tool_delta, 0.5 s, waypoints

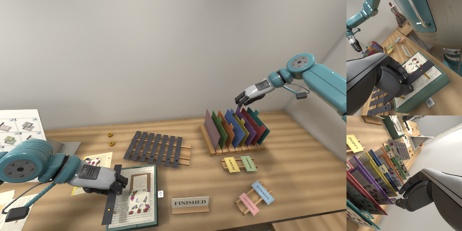R 330 361 455, -2 94 34, -99 2 -14, 13, tips 15 33 125, 21 61 125, 4 61 125. L -188 434 114, 6 100 -3, -99 5 -11, 20, tips 15 -29 125, 21 -63 126, 4 -64 125. Base. Head -7 44. Camera 551, 0 69 72, 100 0 0

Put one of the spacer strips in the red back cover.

R501500510500501500500t500500500i500500500m500500500 L500499506500500500485t501495499i501503499m500502500 B500500500
